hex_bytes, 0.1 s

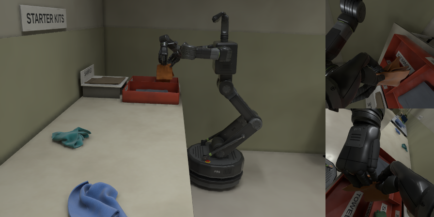R 32 361 2478, 0 100 0, -3 0 -100, 0, tips 12 35 125, 22 49 125, 4 51 127, -13 48 122, -28 49 109. L 83 377 2483, -62 79 1, -2 0 -100, 3, tips 14 -34 126, 21 -51 126, 4 -54 127, -13 -48 122, -28 -49 110. Base. Camera 602, 1 29 96, 100 -4 0

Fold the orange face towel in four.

80C884803800800800FFF8008008008008008008008008008008008008008008007FF886801800800800FFF800800800800800800800800800800800800800800800800800800
